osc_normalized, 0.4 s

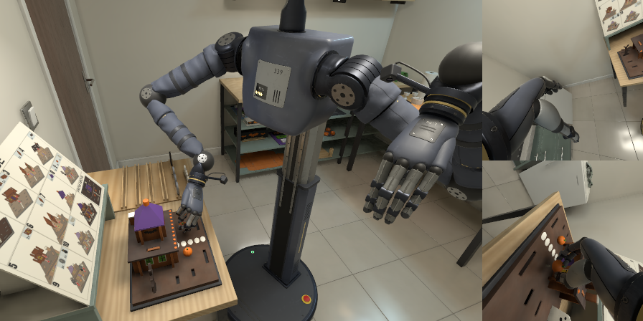R 411 -79 65, 54 -23 -81, 39 92 0, 18, tips 14 30 124, 25 66 126, 6 60 125, -10 43 56, -22 42 51. L 288 426 448, 0 0 -100, -100 0 0, 96, tips 15 12 123, 21 -106 124, 4 -106 125, -13 -107 122, -28 -104 102. Base. Camera 720 514 731, -58 -61 -54, -73 68 3

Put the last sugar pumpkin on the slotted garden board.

[0.002, -0.008, -0.012, 0.050, -0.061, 0.042, 0.95, 0.000, 0.000, 0.000, 0.000, 0.000, 0.000, 0.000, 0.000, 0.000, 0.000, 0.000, 0.000, 0.000, 0.000, 0.000, 0.000, 0.000, 0.000, 0.000, 0.000, 0.000, -1.00, 0.000, 0.000, 0.000, 0.000, 0.000, 0.000, 0.000, 0.000, 0.000, 0.000, 0.000, 0.000, 0.000, 0.000, 0.000, 0.000, 0.000, 0.000]
